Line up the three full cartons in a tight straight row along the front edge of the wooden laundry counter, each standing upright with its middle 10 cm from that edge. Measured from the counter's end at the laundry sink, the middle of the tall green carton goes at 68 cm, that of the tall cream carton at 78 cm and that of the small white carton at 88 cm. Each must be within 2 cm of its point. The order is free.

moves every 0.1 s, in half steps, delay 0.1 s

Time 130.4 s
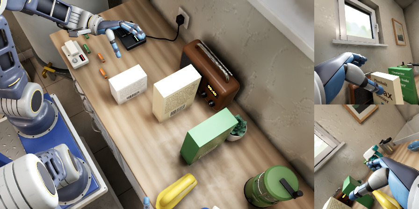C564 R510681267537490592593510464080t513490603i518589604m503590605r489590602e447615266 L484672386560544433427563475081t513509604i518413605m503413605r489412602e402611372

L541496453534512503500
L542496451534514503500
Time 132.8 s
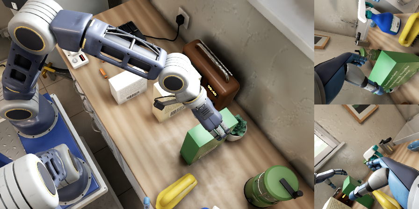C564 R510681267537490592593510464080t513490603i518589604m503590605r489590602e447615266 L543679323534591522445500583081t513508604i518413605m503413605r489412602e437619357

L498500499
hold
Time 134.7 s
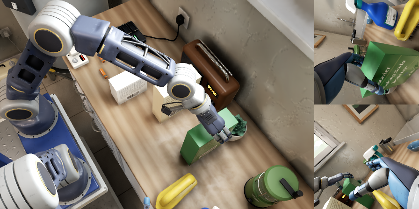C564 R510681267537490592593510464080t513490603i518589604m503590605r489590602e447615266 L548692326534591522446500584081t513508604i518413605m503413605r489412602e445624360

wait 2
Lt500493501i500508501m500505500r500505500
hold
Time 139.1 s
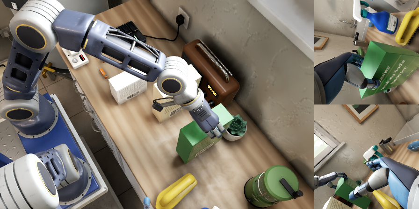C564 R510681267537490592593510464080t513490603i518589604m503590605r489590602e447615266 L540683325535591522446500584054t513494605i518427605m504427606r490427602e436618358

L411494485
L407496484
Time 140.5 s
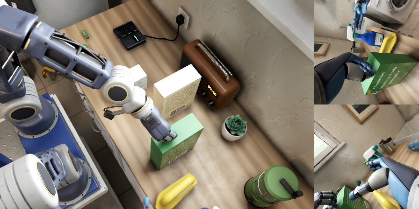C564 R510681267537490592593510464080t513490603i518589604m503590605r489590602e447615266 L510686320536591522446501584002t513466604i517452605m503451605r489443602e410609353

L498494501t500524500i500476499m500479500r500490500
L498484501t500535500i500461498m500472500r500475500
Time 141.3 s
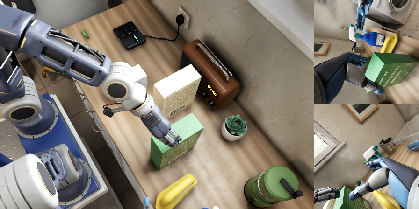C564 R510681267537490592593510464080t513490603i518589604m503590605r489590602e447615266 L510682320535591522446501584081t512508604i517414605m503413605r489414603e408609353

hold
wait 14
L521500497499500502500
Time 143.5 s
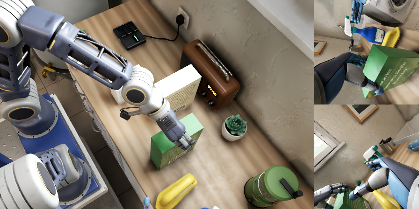C564 R510681267537490592593510464080t513490603i518589604m503590605r489590602e447615266 L520690321534592522447499585081t512509604i517413605m503413605r489413602e423613357

hold
L498498499
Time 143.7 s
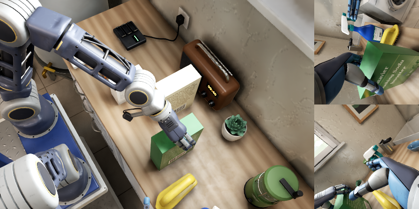C564 R510681267537490592593510464080t513490603i518589604m503590605r489590602e447615266 L521694321534592522447499585081t512509604i517413605m503413605r489413602e425614358

hold
Lt500493500i500505500m500506500r500504500
hold
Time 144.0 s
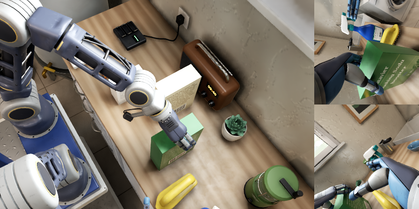C564 R510681267537490592593510464080t513490603i518589604m503590605r489590602e447615266 L521694321534592522447499585081t512508604i517413605m503413605r489413602e425614358

Lt500494500i500505500m500506500r500504500
Lt500494500i500505500m500506500r500504500
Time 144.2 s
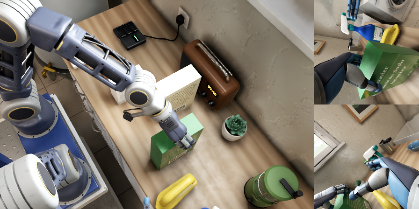C564 R510681267537490592593510464080t513490603i518589604m503590605r489590602e447615266 L521694321534592522447499585072t513502604i517418605m503418605r489416602e425614358

Lt500494500i500506500m500506500r500504500
Lt500494500i500505500m500505500r500504500
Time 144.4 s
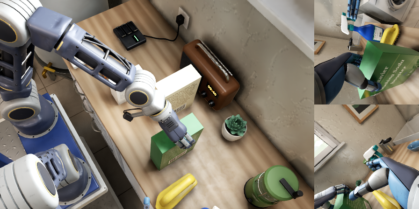C564 R510681267537490592593510464080t513490603i518589604m503590605r489590602e447615266 L521694321534592522447499585066t513499604i517421605m503421605r489419602e425614358

Lt500494500i500505500m500505500r500505500
Lt500499500i500506500m500505500r500505500
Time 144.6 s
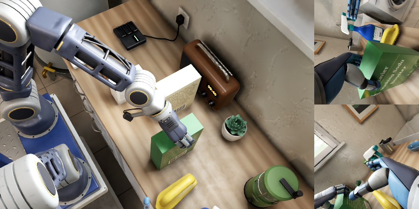C564 R510681267537490592593510464080t513490603i518589604m503590605r489590602e447615266 L521694322534592522447499585060t513497604i517424605m503424605r489421602e425614358

Lm500505500r500505500
Lt500493500m500501500r500508500
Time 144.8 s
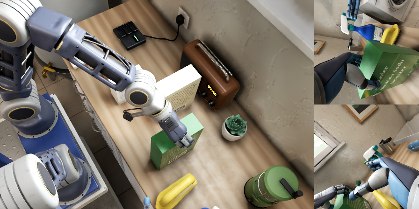C564 R510681267537490592593510464080t513490603i518589604m503590605r489590602e447615266 L521694322534592522447499585058t513497604i517427605m503426605r490424602e425614358

Lt501477498i500510500m500505500
Lt502463494i500518499m500508499r500505500
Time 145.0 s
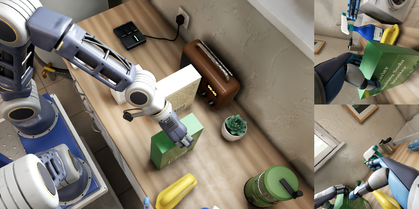C564 R510681267537490592593510464080t513490603i518589604m503590605r489590602e447615266 L521694321534592522447499585057t513496604i517427605m503427605r489428602e425614358

Lt503460491i500521498m501511499r500505500
Lt503460490i500522497m501512498
hold
Lm500512498
hold
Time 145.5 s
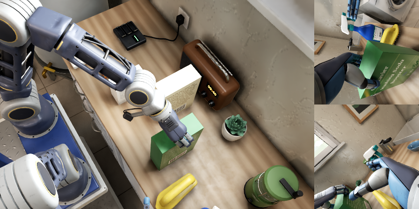C564 R510681267537490592593510464080t513490603i518589604m503590605r489590602e447615266 L521694322534592522447499585054t513494605i518428605m503427605r489427602e425614358

hold
L498488499
L498476499
L499462498
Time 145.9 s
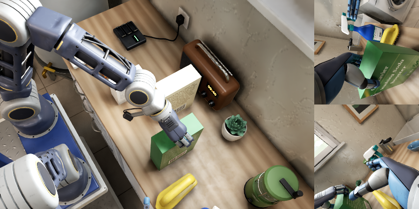C564 R510681267537490592593510464080t513490603i518589604m503590605r489590602e447615266 L521693322533592522447499585054t513494605i518428605m503427605r489427603e425614358

L499450498
L497446497
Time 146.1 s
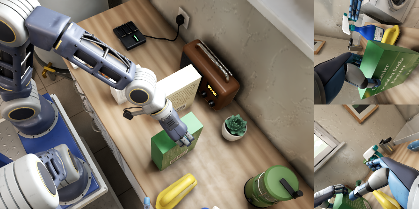C564 R510681267537490592593510464080t513490603i518589604m503590605r489590602e447615266 L521691322533592522447499585054t516494605i518427606m503427605r489428603e424613358

L496458499t498461490r501505499
L496474499
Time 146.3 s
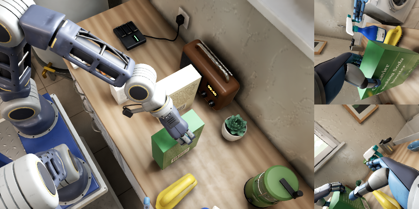C564 R510681267537490592593510464080t513490603i518589604m503590605r489590602e447615266 L521686321534592522447499585054t516494605i518427606m503428605r489428603e422612357

hold
hold
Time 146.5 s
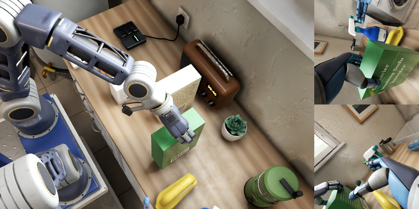C564 R510681267537490592593510464080t513490603i518589604m503590605r489590602e447615266 L521684321534592522447499585054t516494605i518427606m503428605r490428602e421612357

L492490498
L486492496
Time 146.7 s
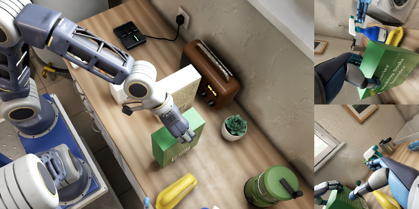C564 R510681267537490592593510464080t513490603i518589604m503590605r489590602e447615266 L521684322534592522447499585054t516494605i518427606m503428605r490428602e421612357

L476492496t497461490r500506500
L468492498500502500500
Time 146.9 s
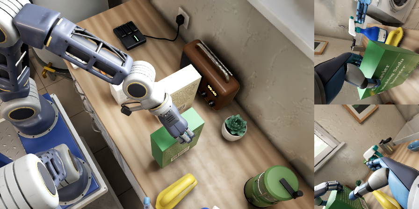C564 R510681267537490592593510464080t513490603i518589604m503590605r489590602e447615266 L520684321534592522447499585054t516494605i518427606m503427605r490428602e420612357

L462496496500504500500
L460504496
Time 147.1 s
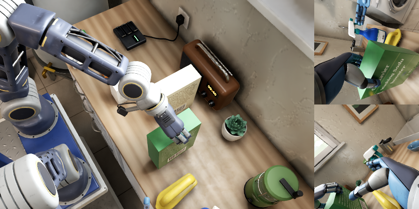C564 R510681267537490592593510464080t513490603i518589604m503590605r489590602e447615266 L517684321534592522447499585054t515494605i518427606m503427605r490428602e417611356

L460510496499502502500
L462514496499502502500
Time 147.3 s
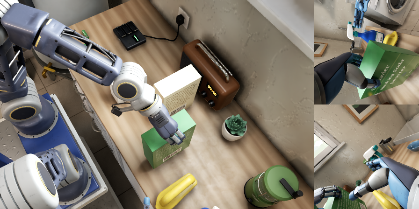C564 R510681267537490592593510464080t513490603i518589604m503590605r489590602e447615266 L513685321534592521448499586054t514494605i518427606m503427605r490428602e414610355

L466514495500504500500
L472514497
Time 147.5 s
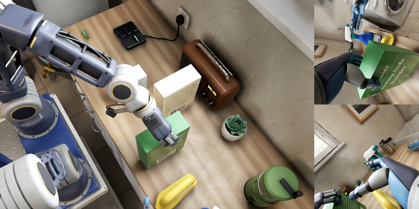C564 R510681267537490592593510464080t513490603i518589604m503590605r489590602e447615266 L509688320534592521449499586054t514494605i518427606m504427605r490427602e412610355

L482514497
L490512499
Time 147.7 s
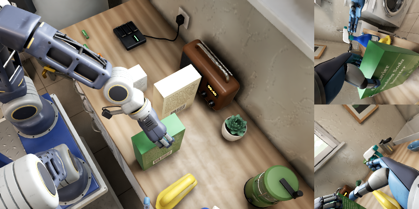C564 R510681267537490592593510464080t513490603i518589604m503590605r489590602e447615266 L506690320534592521450499587054t514494605i518427606m504427605r490427602e410610354

L494506498
L496500499
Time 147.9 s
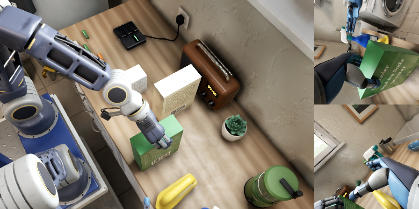C564 R510681267537490592593510464080t513490603i518589604m503590605r489590602e447615266 L506693320534592521450499587054t514494605i518427606m503427605r490427602e411610355

L494498498
L494496498
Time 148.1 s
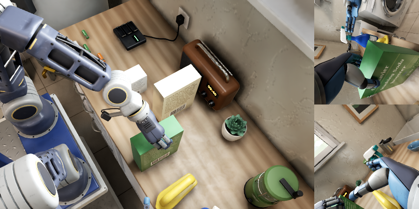C564 R510681267537490592593510464080t513490603i518589604m503590605r489590602e447615266 L506693320534592521450499587054t513494605i518427606m503427605r490427602e411610355

hold
hold
L496500499t499480497i500512499m500506499r500503500
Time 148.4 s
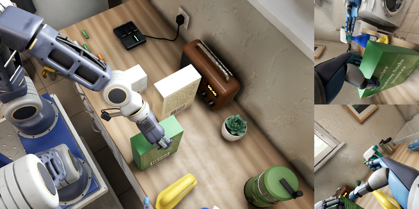C564 R510681267537490592593510464080t513490603i518589604m503590605r489590602e447615266 L506693320534592521450499587054t513494605i518427606m503427605r490427602e411610355

Lt501500500i500501500m500501500r500501500
Lt500502500i500498500m500498500r500498500
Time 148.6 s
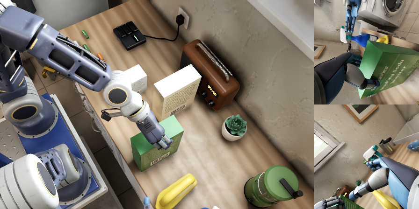C564 R510681267537490592593510464080t513490603i518589604m503590605r489590602e447615266 L506693320534592520450499587055t512494604i518427605m503427605r490427602e411610355

Lt500503500i500496500m500496500r500496500
L494498500t500511499i500490500m500490500r500492500
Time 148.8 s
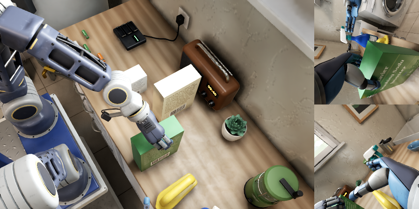C564 R510681267537490592593510464080t513490603i518589604m503590605r489590602e447615266 L506693320534592520450499587059t513497604i518425605m503425605r490426602e411610355

L498494501t500516498i500488500m500484500r500487500
L503476503t500511499i500492500m500490500r500491500
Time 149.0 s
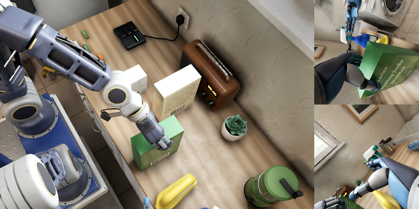C564 R510681267537490592593510464080t513490603i518589604m503590605r489590602e447615266 L506693320534592520450499587071t512502604i518419606m503419606r489421603e411610355

L508458508t500504500i500497500m500496500r500494499
L512450526t500498501
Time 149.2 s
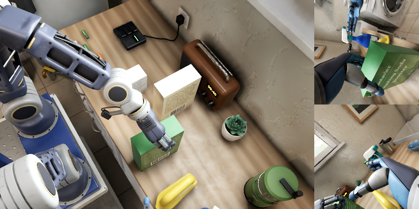C564 R510681267537490592593510464080t513490603i518589604m503590605r489590602e447615266 L506690320534592520450499587081t512511603i518413605m503412606r489414603e410610354

L516452548r500499500
L520456572500498500500i500499500
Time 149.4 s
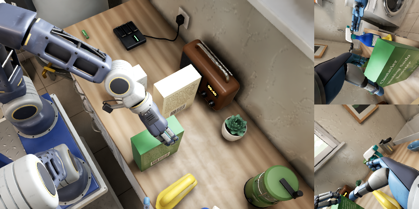C564 R510681267537490592593510464080t513490603i518589604m503590605r489590602e447615266 L508685324534592521450499587081t512509604i518414605m503412606r489412602e409609354

L522464591500496500500
L523472601500496500500
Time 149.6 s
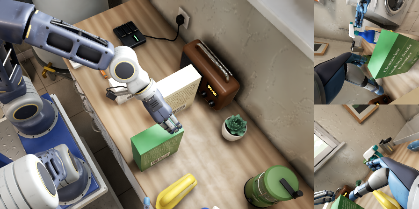C564 R510681267537490592593510464080t513490603i518589604m503590605r489590602e447615266 L511680333534592521449499586081t513508604i518413605m503412606r489412602e408609355

L522478605500496500500
L520488603500496500500
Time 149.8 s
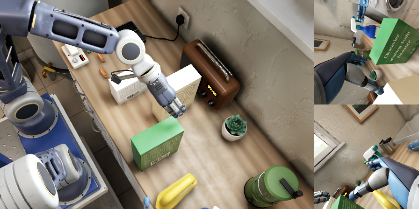C564 R510681267537490592593510464080t513490603i518589604m503590605r489590602e447615266 L514678344533592521448499585081t513508604i518414605m503412606r489412602e409609357

L520498596500496500500
L518514573
